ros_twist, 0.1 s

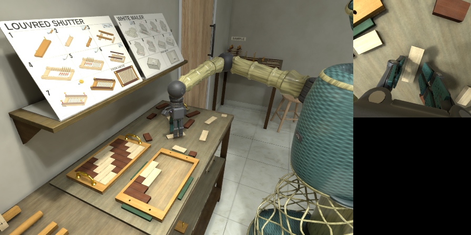R 737 -135 53, 0 -1 -100, 47 -88 1, 45. Camera 617 797 634, 11 -87 -47, -99 -13 0

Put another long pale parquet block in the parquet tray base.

twist: {linear: {x: 0.001, y: -0.002, z: -0.031}, angular: {x: 0.00, y: 0.00, z: 0.00}}
gripper: {position: 0.045}
